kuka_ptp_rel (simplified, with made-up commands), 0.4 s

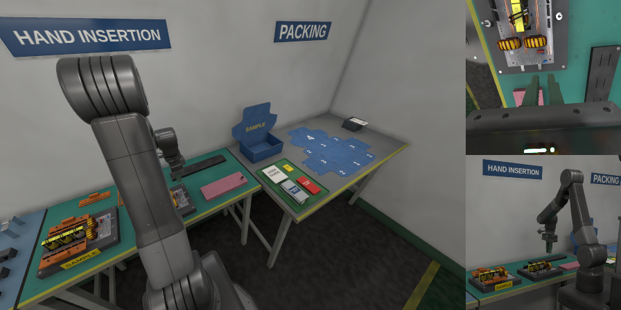R joints 6 33 94 0 53 -96, 501 -111 134, 0 0 -100, 100 -1 0, 13. Torso joints 447. Base. Camera -95 -45 701, 67 -41 -62, -52 -85 0

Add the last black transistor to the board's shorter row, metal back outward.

PTP_REL {A1 11.57, A2 0.91, A3 -1.88, A4 0.05, A5 0.96, A6 -11.60}
